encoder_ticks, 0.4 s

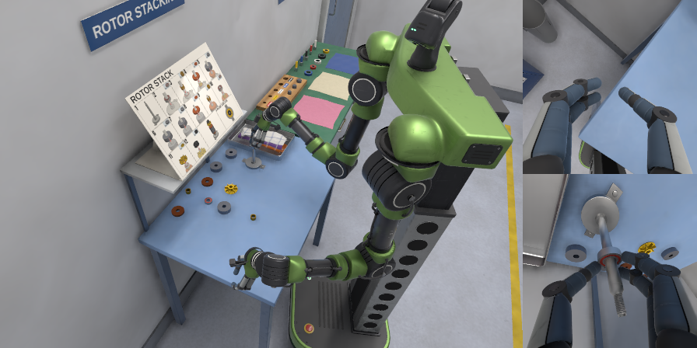R joints 32 -1 119 -2 -78 -132, 494 -411 132, 40 28 -87, -36 92 13, 24, tips 0 -21 145, 12 24 147, -12 16 145. L joints 23 -13 125 50 -90 82, 464 262 107, 47 0 -88, 23 -97 12, 24, tips 0 21 146, 12 -20 147, -12 -20 146. Torso joints 638. Base. Camera 351 830 1153, 6 -71 -70, -99 -10 2
2414,2040,3407,2024,1164,551,24,0,-21,145,12,24,147,-12,16,145,2305,1898,3466,2617,1022,2986,24,0,21,146,12,-20,147,-12,-20,146,638,0,0,2048

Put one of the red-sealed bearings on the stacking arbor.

2412,2032,3390,2022,1191,553,9,0,-16,144,12,15,145,-12,16,145,2305,1898,3466,2617,1022,2986,24,0,21,146,12,-20,147,-12,-19,146,638,0,0,2048
